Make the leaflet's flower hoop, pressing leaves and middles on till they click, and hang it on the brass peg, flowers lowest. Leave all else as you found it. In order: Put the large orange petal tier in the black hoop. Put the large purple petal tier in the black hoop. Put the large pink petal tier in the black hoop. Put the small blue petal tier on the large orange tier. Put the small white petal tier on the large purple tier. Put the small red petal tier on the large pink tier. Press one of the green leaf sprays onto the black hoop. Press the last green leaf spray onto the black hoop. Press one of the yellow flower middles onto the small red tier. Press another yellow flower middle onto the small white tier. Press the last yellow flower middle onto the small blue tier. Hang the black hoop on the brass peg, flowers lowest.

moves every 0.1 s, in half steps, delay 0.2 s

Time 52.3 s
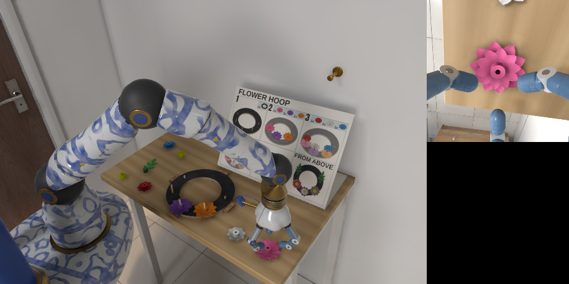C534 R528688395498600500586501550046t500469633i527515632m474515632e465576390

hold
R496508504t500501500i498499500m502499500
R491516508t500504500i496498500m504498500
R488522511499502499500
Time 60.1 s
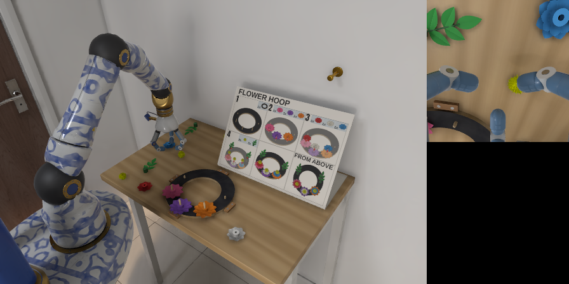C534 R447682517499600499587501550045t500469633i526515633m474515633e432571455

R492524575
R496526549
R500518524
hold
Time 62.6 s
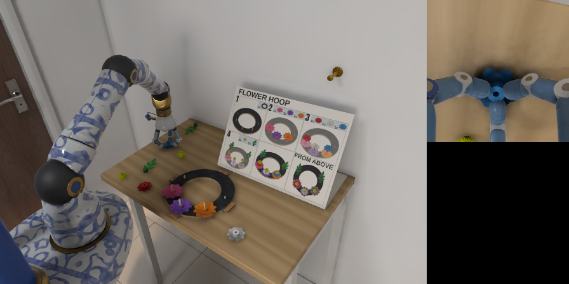C534 R442696536501600500587499550015t500482631i513508631m488507631e430588470

R501502499
R501484499m517490486
R503460495
R511438477t500512493i484490487m515492488e508456466
R519432456t500509495i488491490m512494491
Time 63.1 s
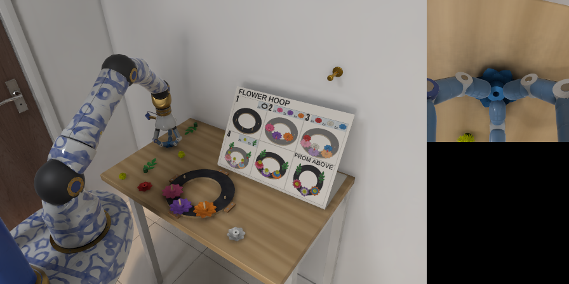C534 R442692536501600500587499550015t500483632i512508632m488507632e429585468

R531454432t500510494i487491489m513494490
R539482414t500511493i485490487m515493488
R544496405t500512492i483489486m517492487
R545498403t500513491i483488484m517491485
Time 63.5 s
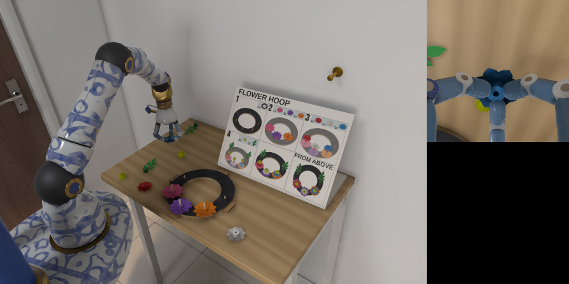C534 R448682522501600501587499550015t500483632i512508632m488507632e432573457

R545498403
R544498405
R544500405500500500500t500511493i484489487m516492488
R544500405t500510493i486490488m514493489
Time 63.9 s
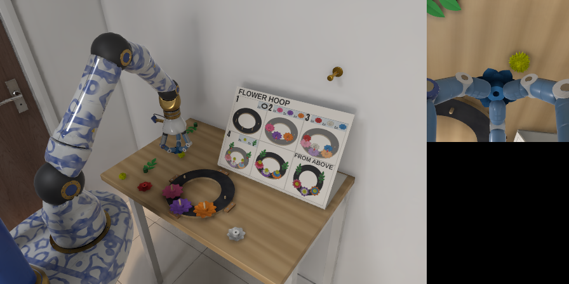C534 R456682504501600501587499550015t500483632i512508632m488507632e435567448

R544500405499500501500t500509495i488491490m512494491
R544500405t500510494i487490489m513494490
R544500405t500509495i488491490m512495491
R544500405
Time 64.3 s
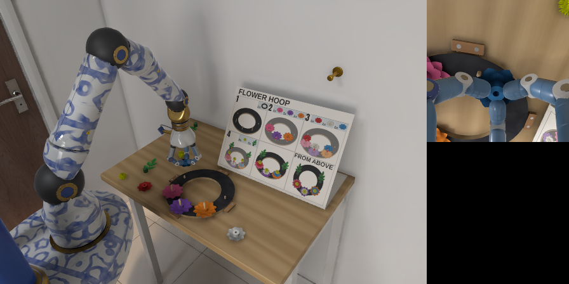C534 R467682480500600501586499550015t500483632i512508632m488507632e438560433

R544500405t500510494i487490488m513494490
R544500405e513492445
R544500405500500500500
R545500406
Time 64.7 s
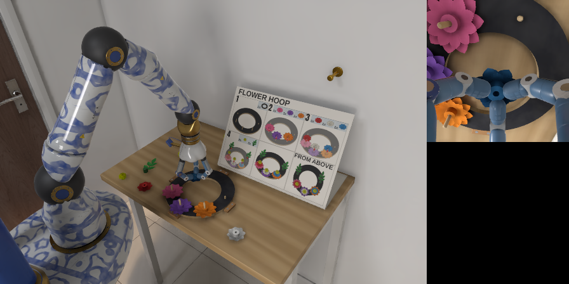C534 R475682462500600501587499550015t500483632i512508632m488507632e439558425

R542502409
R537502416t500511493i485489486m515493488
R531500432i484489486
R522500453
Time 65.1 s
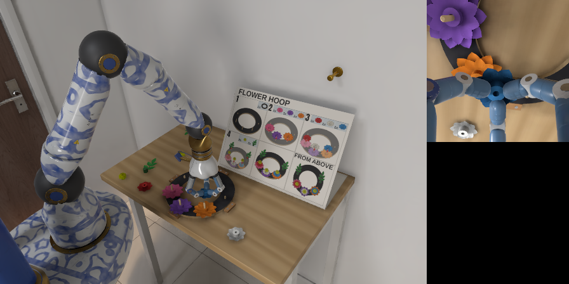C534 R484683442500600501587499550015t500483632i512508632m488507632e442557414

R511500477m516493488
hold
hold
R500500500
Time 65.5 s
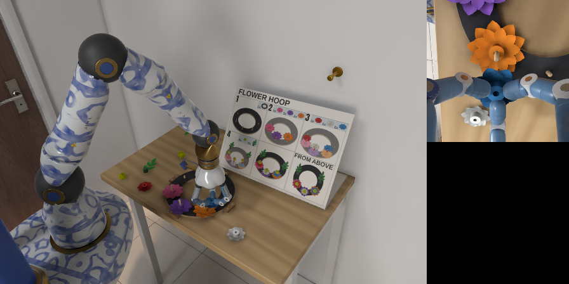C534 R488683433500600501586500550015t500483632i512508632m488507632e443557409

R497500503t500510494i486490488m513494490
R482500510t500509495i487490489m512495491
R468502521
R469506520
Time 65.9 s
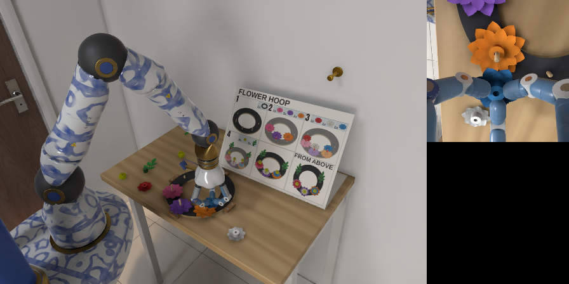C534 R487683434500600500587500550015t500483632i512508632m488507632e443557409

R478512514
R488516505
R496520501
R500526500t500509494i487490488m513494490
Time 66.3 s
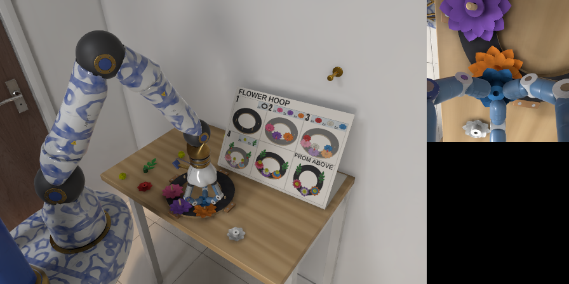C534 R481685437500600500587500550015t500483632i512508632m488507632e442556411

R500530500
R500520500
hold
Rt500511493i485490487m514493489
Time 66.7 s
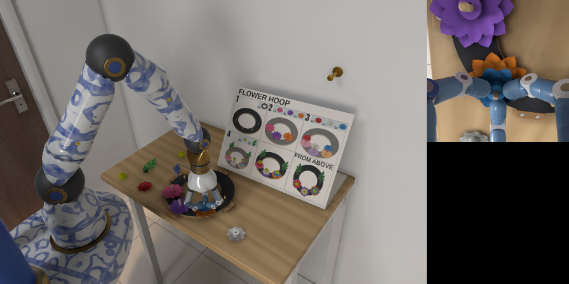C534 R481690437500600500587500550015t500482632i512508632m488507632e445559413

Ri484489486m515493488
Rt500509494i487491489m512494491
Rt500503498i495497497m504498497
Rt500499500i501500500m499500500
Rt500498500i501501500m499501500
Rt500498500i502501500m498501500
Rt500497500i503502500m497502500
Rt500494500i507504500m493504500
Rt500487501i514508501m486508501
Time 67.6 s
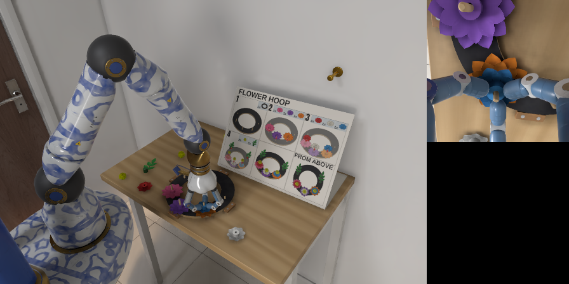C534 R481690437500600500587500550017t500481632i513508632m487508631e446559413

Rt500484502i517509501m483510501
Rt500485502i516508501m484509501
Rt500489502i512506501m488507501
R500498500t500497500i503502500m498501500
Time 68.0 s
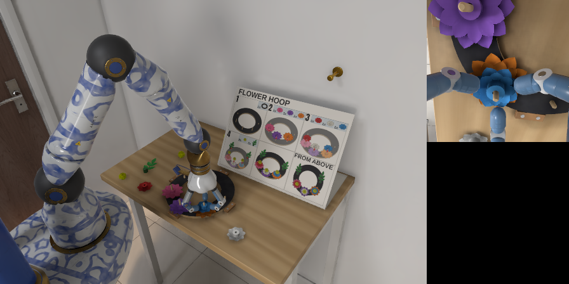C534 R481690437500600500587500550051t500466633i528516632m472517632e446559413

R500490500t500505499i496498500m504498500
R503472497t500508499i494497500m506496500
R512458489
R533464465
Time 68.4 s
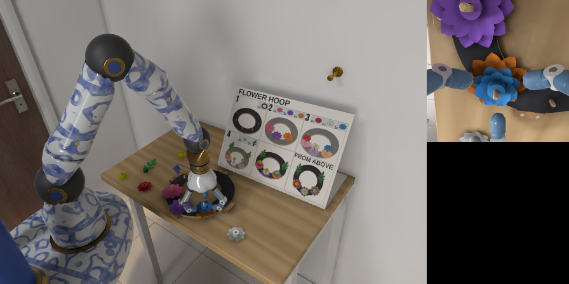C534 R481688437500600500586499550052t500466633i530517632m471517632e444558412

R556478442
R571490429
R572500425
R569510427e539524460
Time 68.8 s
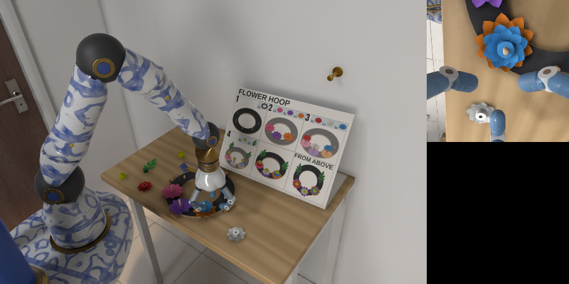C534 R490682428500600500587500550047t500469632i528516632m473515632e443556408

R563518433
R548526449
R531526469
R514516485
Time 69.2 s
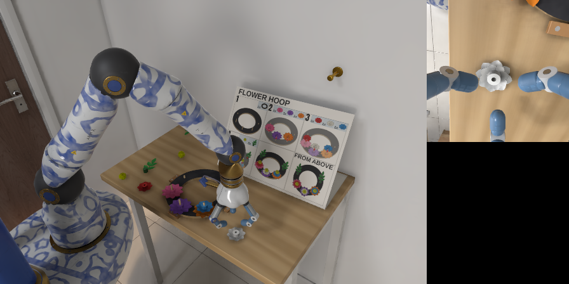C534 R505686412499600500587500550047t500469632i527516632m473515632e453563398

hold
R500500500
hold
R499502501t500501500i498499500m502499500
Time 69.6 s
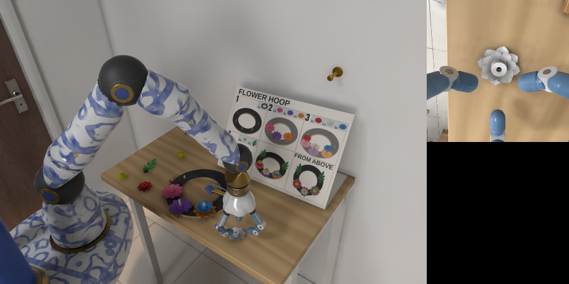C534 R507688410500600500587500550047t500469632i527516632m473515632e455565397

R496508504t500503500i496498500m504498500
R493514507
R491522508i496498500m504498500
R490526507500502500500t500505500i496498500m504498500
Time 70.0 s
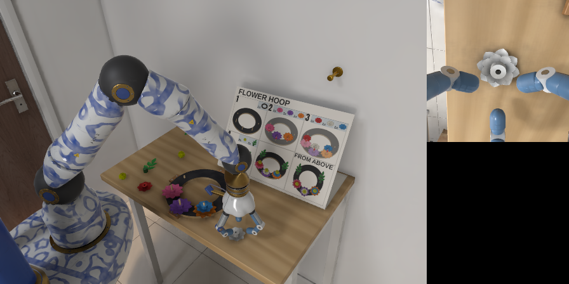C534 R506690411500600500587500550041t500471632i525514632m476514632e455565398

R491524505t500505500i496498500m504498500
R496522504i496498500m504498500
R499518501t500503500i496497500m504498500
R500514500t500503500i496497500m504498500
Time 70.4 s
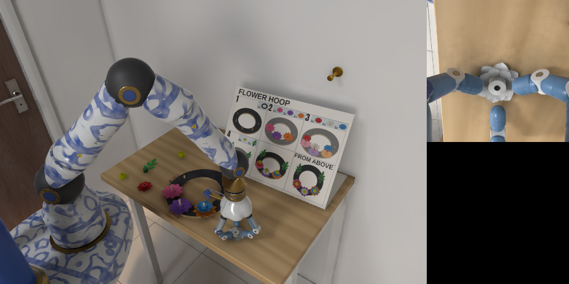C534 R505695412500600500587500549031t500476633i520512632m480512632e458568399

Ri496498501m503498501
Rt500503501i497498501m503498501
Rt500503501i497498501m503498501
Rt500503501i497498501m503498501
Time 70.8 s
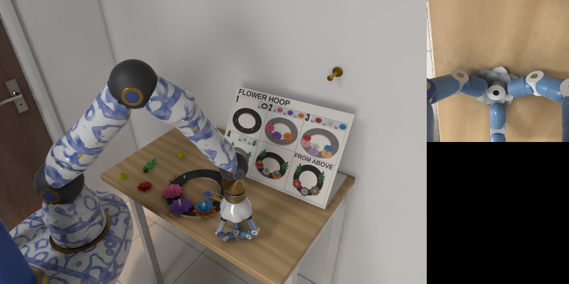C534 R505696412500600500587500549024t500479632i517509632m483510631e458568399

Rt500498501i497498501
Ri501501501m503498502
Rm503498502
hold
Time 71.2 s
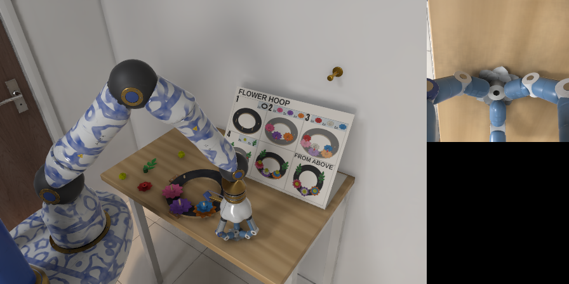C534 R505696412501600500587499549017t500481632i514508631m488507631e458568399

Rm503498501
Rt500501501i500500501m499500501
Rt500506498i493496496m505497496
R497504500t500511494i486492491m512493490
R499484501t500514491i482490486m517490485
R496460504t500513492i483490487m517490486
R479438513
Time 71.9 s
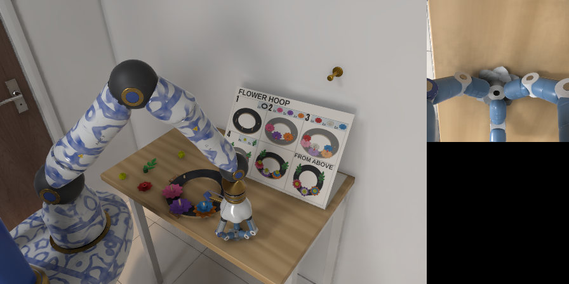C534 R505695412500600500587500549015t500482632i513508631m489506631e458567399

R460432528t500513491i484490487
R438454545
R420482555
R413496562
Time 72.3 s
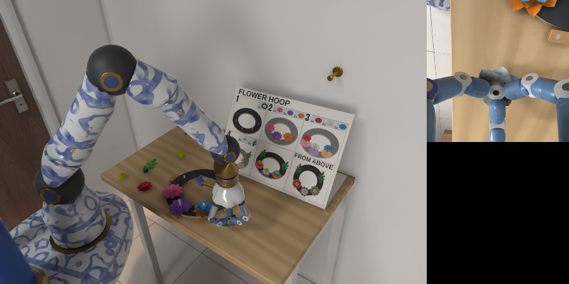C534 R497683418501600500587499549015t500482632i513508631m489506632e446558402

R413500562
R416502559
R422502557
R438500545
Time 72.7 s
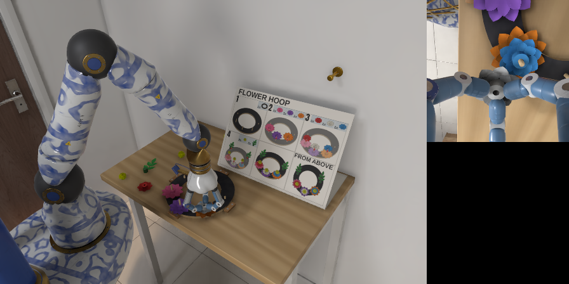C534 R480682430501600500587499549015t500482632i513508631m489506632e439554407

R457500530e487496509
R478502514e496500501
R493502504e501502499
Re501500499
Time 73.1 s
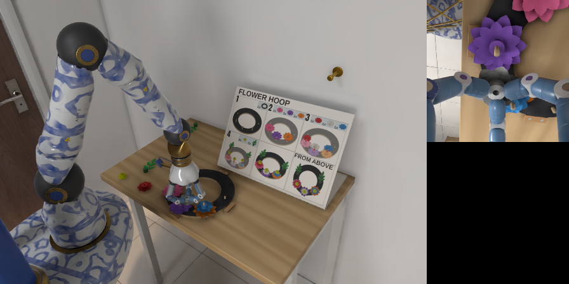C534 R468683438501600500587499549015t500482632i513508631m489506632e433552412

Rm518492485
R499500501
R482500510
R469500520
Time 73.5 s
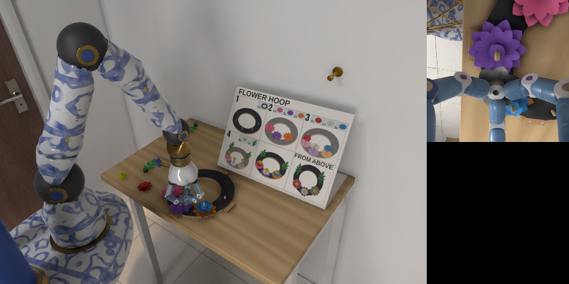C534 R468683438500600500587500549015t500482632i513508631m489506632e433552412

R469506520
R479512513
R490516507499500501500
R496520501
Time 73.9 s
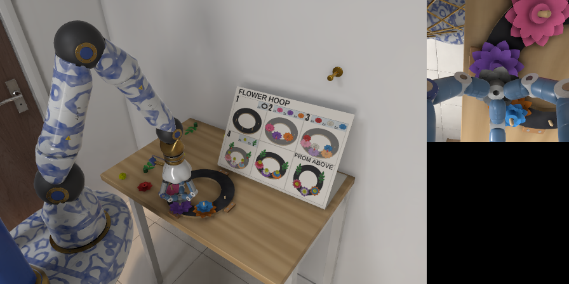C534 R463684442500600500587499549015t500482632i513508631m489506632e432551414

R500528500
R500530500
R500520500
Rt500514490i485489487
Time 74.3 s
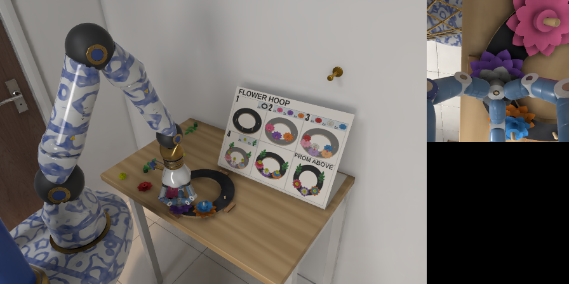C534 R462689442500600500587500549015t500482632i513508631m489506632e435553417

hold
hold
Rt500510493i488492491m514494489
Rt500504498i496497498m505498497
Rt500499500i501500500m499500500
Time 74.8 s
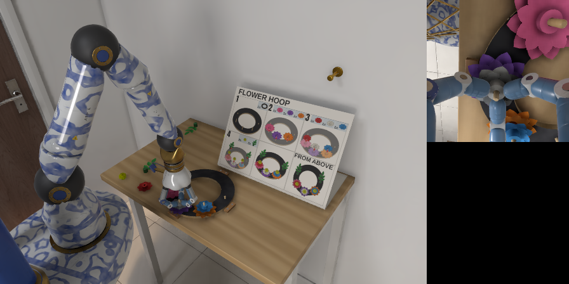C534 R462691442500600500587500549015t500482632i513508631m489506631e437555418

Rt500498500i501501500m499501500
Rt500497500i502501500m498501500
Rt500497500i502501500m498501500
Rt500495500i505503500m493504500
Rt500489502i510506501m485509501
Rt500486502i512507501m482511500
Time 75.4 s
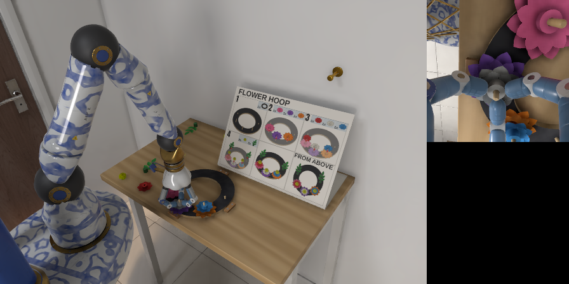C534 R462690442500600500587500549020t500479632i515509632m487507631e437555418

Rt500486502i512506501m483510500
Rt500489501i509505501m490506500
R500498500i507504501m500500501
R499492501t500502500i499500500m505497500
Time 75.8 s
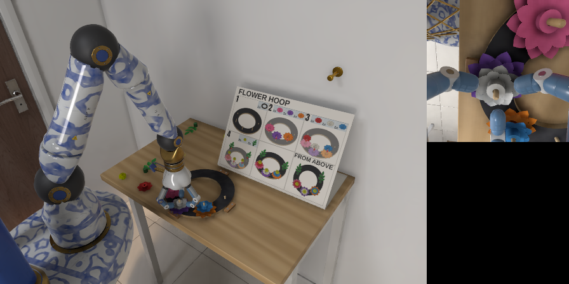C534 R462690442500600500587500549051t500465633i526515632m470518632e437555418

R497474503t500509499i493496498m510494499
R493462507t500507500i496497500m504498500
R470464524t500507498i494497498m505497498
R448474544t500507497i493496497m507496497
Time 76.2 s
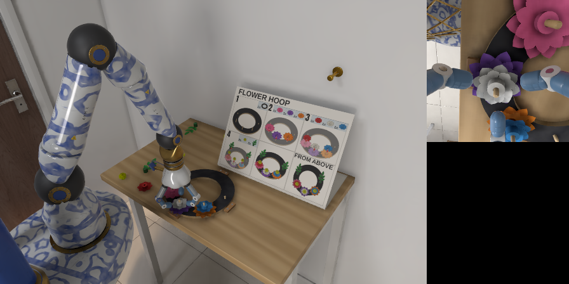C534 R461687443500600500587500549046t500467633i526515632m474515632e432552416

R436486557500498500500t500500501i502501501m498501501
R429496561t500498501i504502502
R427500563
R429502561499500501500t500498500e487504530
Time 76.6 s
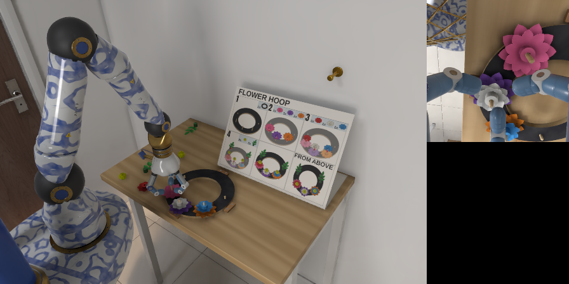C534 R452682451500600500587500550035t500473631i522512630m479512630e426550418

R433512557
R439522552
R454524539
R472522525
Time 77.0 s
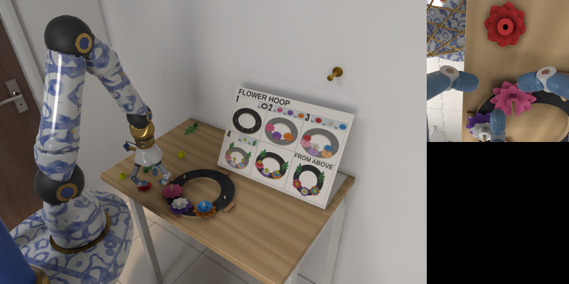C534 R437683464500600499587500550046t500469633i527515633m474515632e422551426

R487514512
hold
hold
hold
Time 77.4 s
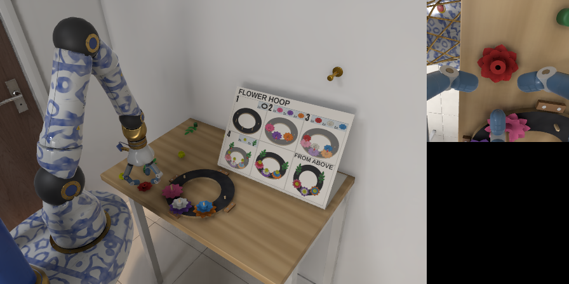C534 R429688470500600499587501550046t500469633i527515633m473515632e422553433

R496508504t500501500i498499500m502499500
R491516505t500504500i496498500m504498500
R490524507
R491528505501500499500t500504500i496498500m504498500
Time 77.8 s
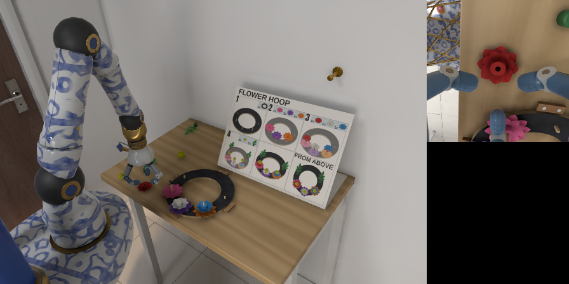C534 R429688470500600500587501550046t500469633i527515633m474515632e422554434

R494528505t500505500i496498500m504498500
R496524501t500505500i496498500m504497500
R497518500i496497500m504497500
R500512500t500503500i496497500m504497500
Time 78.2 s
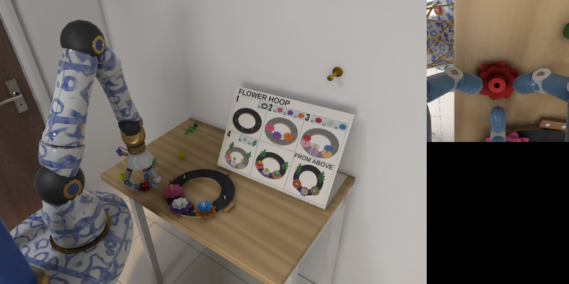C534 R427695472500600500587500550034t500475633i522513633m479513632e423558441

R500510500i497498501m504498501
Rt500502501i497498501
Rt500503501i497498501m503499501
Rt500498500i497498501m503499501
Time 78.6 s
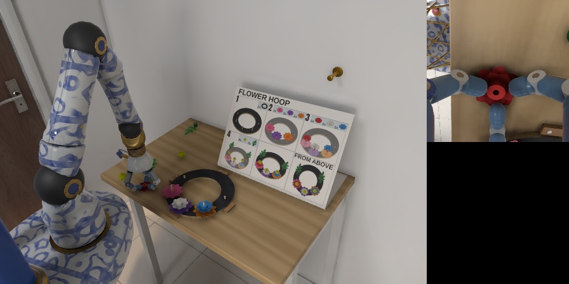C534 R427696472500600501587500550025t500479632i518510631m483509631e423558442

Ri497498501m503498501
Rt500497501
Ri501501502m502499502
R500508497m502499502
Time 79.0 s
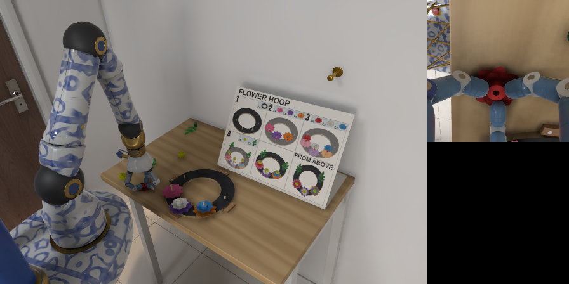C534 R427696472500600501587499550019t500479631i514508631m487508631e423558442

Rm503499501
Rt500500501i501501501m499500501
Rt500506498i494497497m505497496
R499504499t500511495i487493491m511493491
R499482499t500513493i483490488m516491487
R503456497
R525434489t500512492i484490487
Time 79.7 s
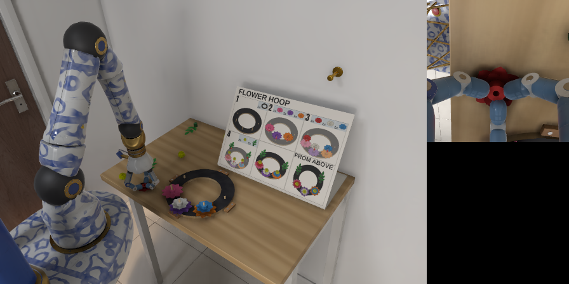C534 R427696472500600500587500550015t500482631i513508631m489507631e423557441

R551432479
R575456467
R593484460
R599500457
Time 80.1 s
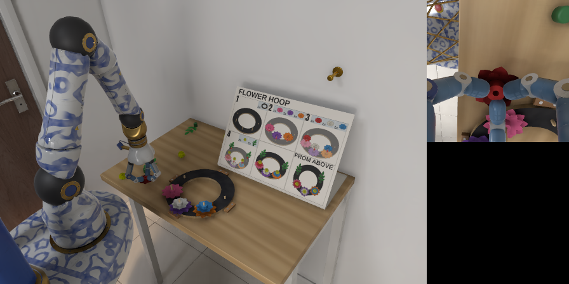C534 R434683469501600501587499550015t500482632i513508631m489506631e422551427

R594502458500500500500e544508474
R576502465
R555502475
R528500489
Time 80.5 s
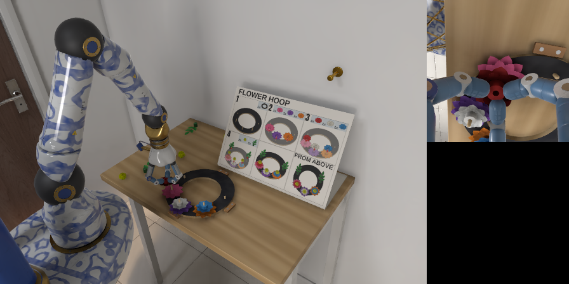C534 R454682460500600500587500550015t500482632i513508631m489506631e431552421

hold
hold
R500500500
R499500501
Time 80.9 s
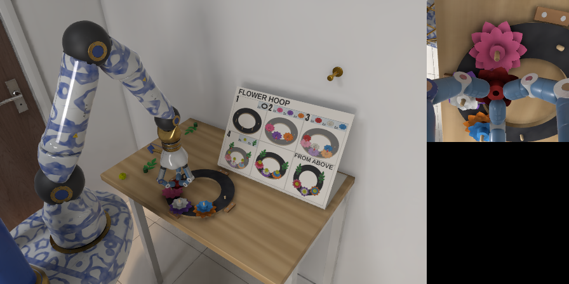C534 R459683457500600500587500550015t500482632i513508631m489506631e432553421

R482500510
R466502519
R469508520
R479512513
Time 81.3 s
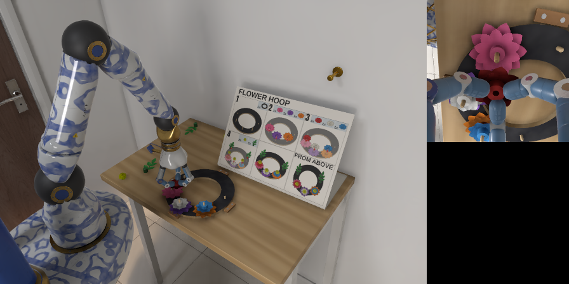C534 R458683458500600500587500550015t500482632i513508631m489506631e432553421

R490516507m517492487
R496518501
R500526500
R500532500
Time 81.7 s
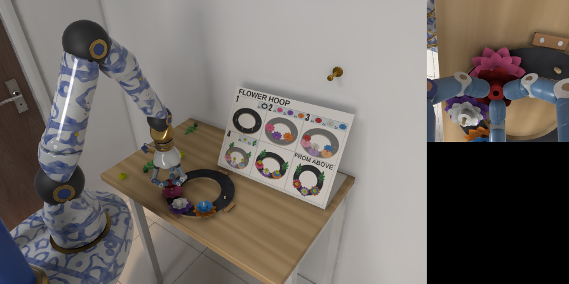C534 R453686461500600500587500550015t500482632i513508631m489506631e432554425

R500522500
hold
hold
hold
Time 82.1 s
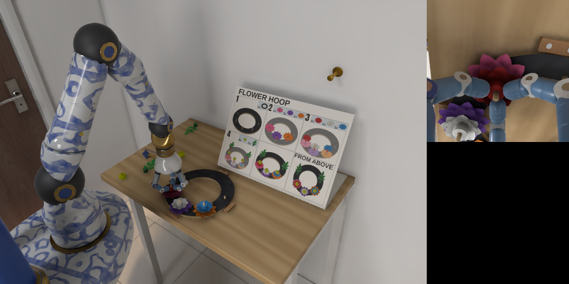C534 R453691461500600500587500550015t500482632i513508631m489506631e435556428

Rt500510494i487492491m513494491
Rt500503498i495497497m505498497
Rt500499500i501500500m499500500
Rt500498500i501501500m499501500
Rt500498500i502501500m498501500
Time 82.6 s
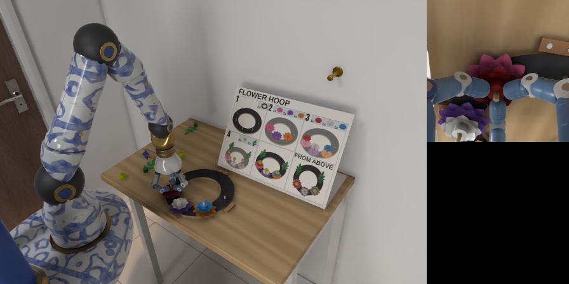C534 R453691461500600500587500550015t500481632i513508631m489506631e434556428

Rt500497500i502501500m498501500
Rt500494500i506503500m493504500
Rt500489502i511506501m485509501
Rt500487502i512507501m483510501
Rt500488502i511507501m486508501
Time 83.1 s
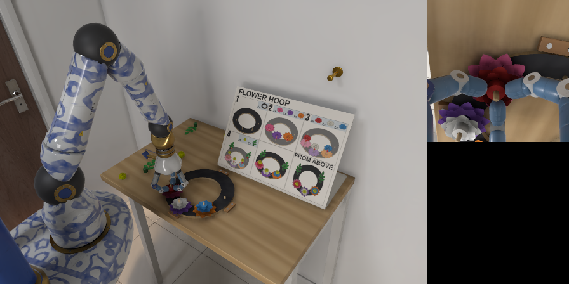C534 R453690461500600500587500550024t500477631i516510631m485508631e434556428

Rt500491502i509505501m491506500
R500498500m499501500
R499490501t500501501i500499500m503498500
R498474504500498500500t500508498i493496498m509495498
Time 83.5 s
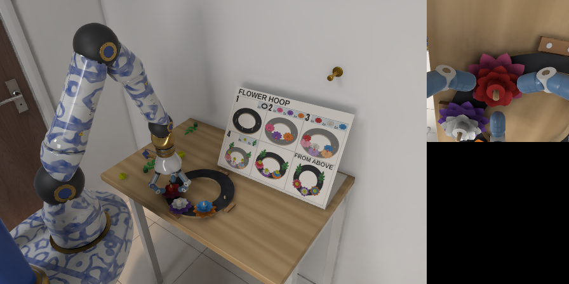C534 R453690461500600500587500550052t500465633i527516632m470517632e434556428

R492462509500496500500t500506499i496498500m504497500
R476466530500488500500t500506498i494497498m505497498
R459476553500478500500t500506497i493496497m506496497
R447488569499470501500t500499500i502501501m498501501
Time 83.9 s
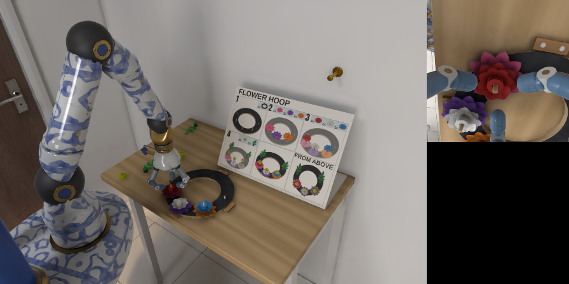C534 R452685462500600500586500551044t500469633i525515631m475515631e431554425

R441496575499468501500
R439500576500466500500t500496502
R441502575501466501500e501516540
R445508571501468501500e505520541
